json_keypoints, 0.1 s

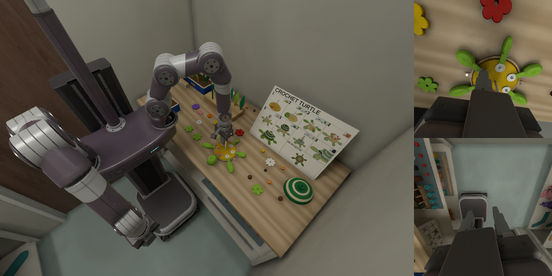R 414 -125 123, 1 0 -100, 18 -98 0, 44. L 232 417 41, 1 1 -100, 100 0 1, 0. Base. Camera 668 -26 876, -49 37 -79, 65 76 -4
{"right": {"points": [413.0, -125.4, 242.6, 408.5, -93.7, 122.7, 419.8, -156.4, 122.6]}, "left": {"points": [231.5, 416.2, 160.7, 242.4, 417.1, 40.7, 222.4, 417.2, 40.6]}, "base": [0.0, 0.0, 0.000]}

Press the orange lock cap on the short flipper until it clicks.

{"right": {"points": [413.0, -125.2, 242.5, 408.5, -93.7, 122.5, 419.8, -156.4, 122.5]}, "left": {"points": [231.2, 415.5, 149.4, 241.9, 416.2, 29.5, 221.9, 416.2, 29.3]}}
